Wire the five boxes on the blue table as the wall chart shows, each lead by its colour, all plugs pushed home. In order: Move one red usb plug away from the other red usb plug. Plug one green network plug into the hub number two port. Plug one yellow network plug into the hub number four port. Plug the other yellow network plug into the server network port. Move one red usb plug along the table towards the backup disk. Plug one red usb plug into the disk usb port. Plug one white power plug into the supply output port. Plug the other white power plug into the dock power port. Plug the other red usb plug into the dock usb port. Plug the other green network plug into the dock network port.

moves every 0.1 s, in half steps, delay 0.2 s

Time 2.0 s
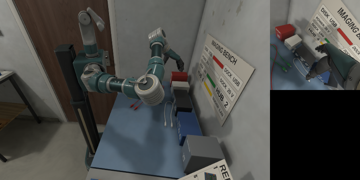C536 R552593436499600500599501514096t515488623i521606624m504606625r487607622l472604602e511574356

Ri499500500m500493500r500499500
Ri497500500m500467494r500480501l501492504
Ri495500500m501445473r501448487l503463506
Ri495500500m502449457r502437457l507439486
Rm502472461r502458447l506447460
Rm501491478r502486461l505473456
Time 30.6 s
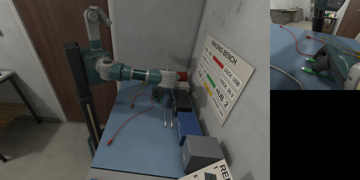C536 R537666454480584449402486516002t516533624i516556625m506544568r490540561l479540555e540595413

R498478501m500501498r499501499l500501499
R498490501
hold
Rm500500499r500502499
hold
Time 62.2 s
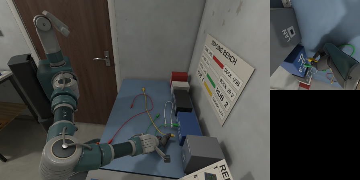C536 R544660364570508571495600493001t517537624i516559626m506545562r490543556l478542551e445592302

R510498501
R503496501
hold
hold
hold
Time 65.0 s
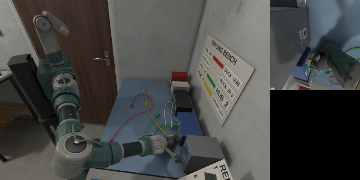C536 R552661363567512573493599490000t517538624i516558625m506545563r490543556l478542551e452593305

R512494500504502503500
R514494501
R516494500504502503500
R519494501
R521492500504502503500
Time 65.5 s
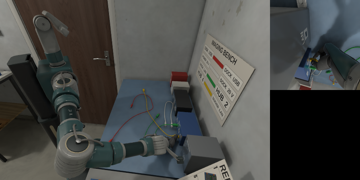C536 R553661362567513573490599492000t516539623i516559625m506545563r490543556l478542551e453593305

R520492503503502501500
R517492502503502501500
R519490501504502500500t508529486i507467482
R522490502
R523492501t506530485
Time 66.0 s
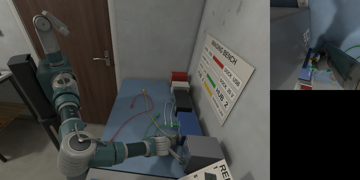C536 R554661362567513573486599494000t514540623i516560625m506545563r490543556l478542551e454593306

R523492501
hold
hold
hold
R505494504t505515494i503481493
R495494507t501500500i500499500
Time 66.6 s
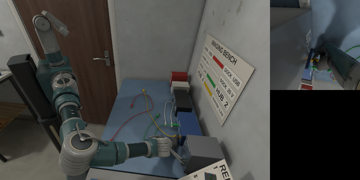C536 R556660362567513573485599496000t510541622i515561626m506545563r490543556l478542551e456593307

R492494507t500499500i500501500
R494492506t500498500i500501500
R492492502500500500500t500498500i500501499
R485486494t500497500i500501499
R463468479t502492501i500503499m500498503r500499504l500498503
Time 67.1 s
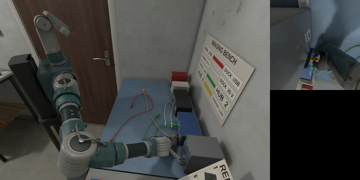C536 R555660362568512573487599496000t510540622i515564626m506545563r490543556l478542551e454593306

R441446466t503491502i500501499m500499503l500499503e423502471
R422422474t504493502m500498508r500498507l501498505
R421414493t503496501i500497500m500499507l500499503
R438430504i500497500m500498504r500501503l500500503
R461456508m500500502r500500502l500500503
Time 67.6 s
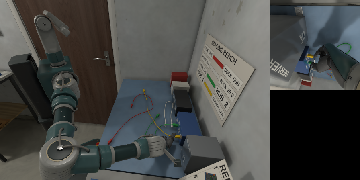C536 R545650357568512572487599496010t513531624i515568625m506543567r490541560l478541554e440593300

R482480505t501499500m500501502r500500502l501500502
Rm500502503
Rm500501502r500499501l500500501
Rr500499501
Rl500499501
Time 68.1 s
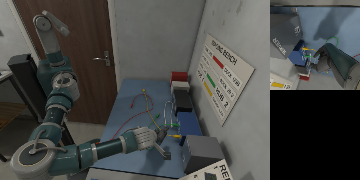C536 R536640357568512572486599496011t515529624i515566625m507543573r490541565l479540558e430591298

hold
hold
R498500501
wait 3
Rt500499501i500502501
Rt500490502i499511502
Rt500476502i499525502
Rt500466499i500533498
Rt500469497i501528496
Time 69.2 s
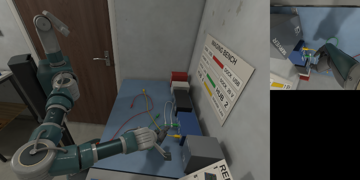C536 R536640357568512573486599496020t515523626i515573627m507543574r490540566l478539559e431591298

hold
hold
hold
hold
R496494518496496500500t500510502i500495502
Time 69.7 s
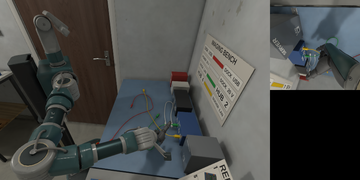C536 R536640357568512573486599496072t515488623i515606624m507543574r490540566l478539559e431591298

R493488538492490502500t500515502i500489502
R489480572484478504500t500515499i500489501
R486474596477466504500t500510495i500489498
R484474609470458503500t500509489i500489491
R485476606467456502500t501511484i500487484
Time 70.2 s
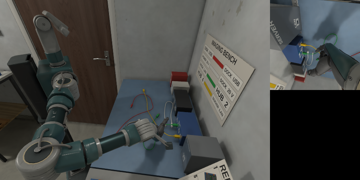C536 R535638367560519578485598487050t515503624i515594625m507543574r490540566l478539559e434590299

R487480601466454500500t501510487i501489485
R488482595467454498500t501512492i501490491
R489484593468454495500t500507498i500498499
R487486589466454491500t500506498i501494498m500500499r500500499l501500499
R488488586466452489500t500499499i500497499m499500500r500501500l501500500
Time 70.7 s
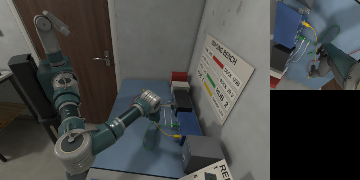C536 R530634392527543586496590457025t516520607i516575608m507543574r490540566l478539559e454591306

R487490585470454487500t501501500i501495499
R487492585471454484500m500500501r500500501l500500501
R487494585472454481500
R486496583472454479500t500504499i501495499m501500500r500500499l500500499
R486498583474454478500t501511496i502489496m500500497r500500497l500500498
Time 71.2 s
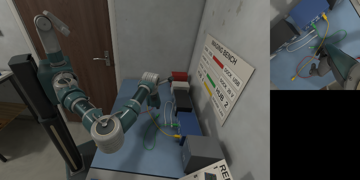C536 R527632413499564577527574438019t517523607i517570607m506543574r490540566l479539560e475592321

R484502584477454474500t500501499i500498499m499500500r499500500l500501500
R484504584478454473500t500497501i499505502m500500501r500500501l500500501
R482508585482454471500m500500502
R482510585484454470500
R482516585487454468500i500501500
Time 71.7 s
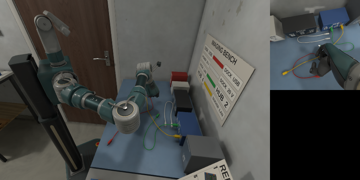C536 R523634433487580558565551444015t517526606i517568607m506543574r490540566l479539559e489591339

R482520587489454467500
R480530588491454466500
R481540590493454467500
R481554590498456467500e517484561
R482564592501456468500
